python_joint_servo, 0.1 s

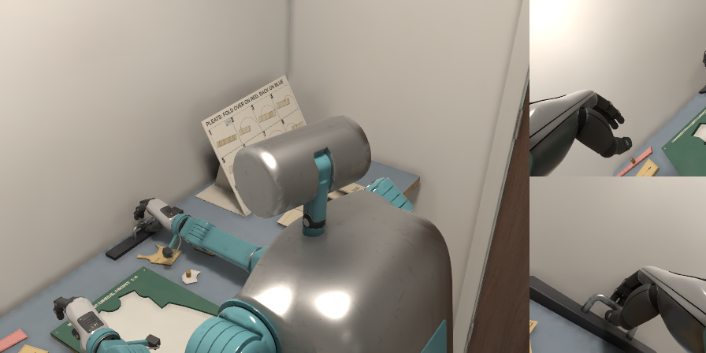R joints 46 -5 8 51 -46 1 43, 775 -224 40, 77 2 -64, 64 -12 76, 14, tips 15 32 124, 21 62 125, 4 60 125. L joints 5 25 -14 134 -12 -42 33, 522 202 140, 74 -8 -67, -66 8 -74, 27, tips 15 -26 124, 21 -68 125, 4 -67 125. Torso joints 257. Base. Camera -354 732 1056, 51 -69 -52, -80 -60 0
right.servo_j([0.805, -0.085, 0.148, 0.885, -0.803, 0.011, 0.752])
right.gripper.move(0.014)
right.move_thumb(0.015, 0.032, 0.124)
right.move_index(0.021, 0.062, 0.125)
right.move_middle(0.004, 0.060, 0.125)
left.servo_j([0.087, 0.440, -0.242, 2.334, -0.207, -0.727, 0.574])
left.gripper.move(0.027)
left.move_thumb(0.015, -0.026, 0.124)
left.move_index(0.021, -0.068, 0.125)
left.move_middle(0.004, -0.067, 0.125)
torso.move(0.257)
base.move(0.000, 0.000, 0.000)

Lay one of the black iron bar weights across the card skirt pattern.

right.gripper.move(0.007)
right.move_thumb(0.015, 0.036, 0.124)
right.move_index(0.021, 0.058, 0.125)
right.move_middle(0.004, 0.055, 0.125)
